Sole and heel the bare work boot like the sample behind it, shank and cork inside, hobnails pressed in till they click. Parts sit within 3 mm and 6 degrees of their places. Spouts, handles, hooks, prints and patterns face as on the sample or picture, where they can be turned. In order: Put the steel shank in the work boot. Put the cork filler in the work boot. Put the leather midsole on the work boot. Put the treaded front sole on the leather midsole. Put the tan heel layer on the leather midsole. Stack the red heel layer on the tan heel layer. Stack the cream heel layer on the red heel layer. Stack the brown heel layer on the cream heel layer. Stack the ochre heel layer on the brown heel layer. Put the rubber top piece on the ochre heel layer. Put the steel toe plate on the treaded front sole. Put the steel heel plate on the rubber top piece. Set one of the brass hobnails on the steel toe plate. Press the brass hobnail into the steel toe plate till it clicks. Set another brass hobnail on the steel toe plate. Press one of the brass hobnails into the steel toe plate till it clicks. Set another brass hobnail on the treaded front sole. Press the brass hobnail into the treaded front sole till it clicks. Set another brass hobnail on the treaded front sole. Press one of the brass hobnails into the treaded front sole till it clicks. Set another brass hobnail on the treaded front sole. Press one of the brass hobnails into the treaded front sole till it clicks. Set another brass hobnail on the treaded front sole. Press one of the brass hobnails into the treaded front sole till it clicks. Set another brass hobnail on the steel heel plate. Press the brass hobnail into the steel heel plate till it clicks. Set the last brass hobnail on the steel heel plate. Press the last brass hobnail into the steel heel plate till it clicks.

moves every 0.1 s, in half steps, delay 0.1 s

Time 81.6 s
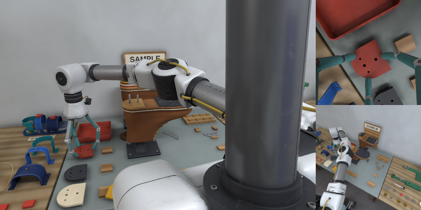C523 R425620416500600500570500429064t500462699i534519700m466520700e509542386

R510448498
R520434500
R532416501500502500500e535448509
R546398500
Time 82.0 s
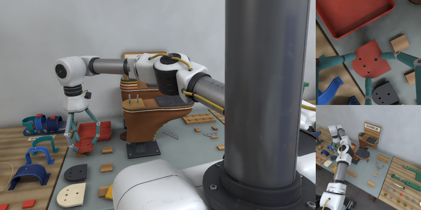C523 R426613416500600500570500429064t500462699i534519700m466520699e511538386

R556386502
R562380503500502500500
R566380504
R568380503500504500500
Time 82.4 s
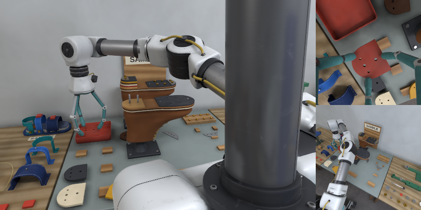C523 R434595417500600500570500428064t500462699i534519700m466520699e520526389

R568380503
R570380504
R575384504498502499500
R581390504
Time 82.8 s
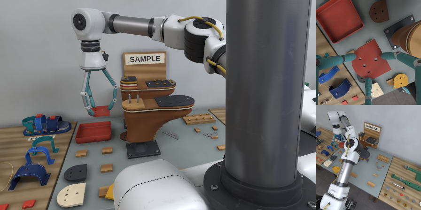C523 R446575418499600501568501427064t500462699i534519700m466520699e531515390

R588410507
R593430507501502498500
R595464508
R590488508
